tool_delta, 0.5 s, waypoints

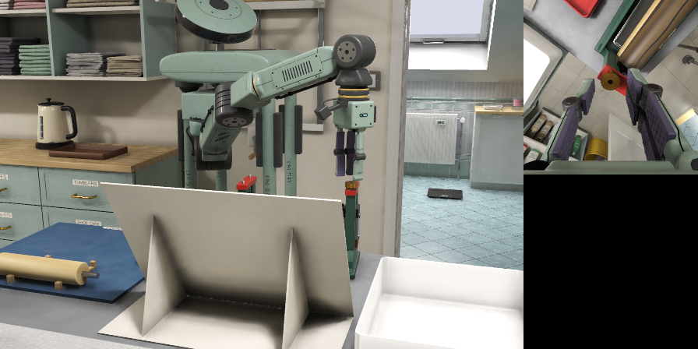R 189 265 1217, 0 100 0, -36 0 93, 40. Base. Camera 1358, 0 22 98, 100 1 0

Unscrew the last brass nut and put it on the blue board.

R500499520500500500500 B500500500
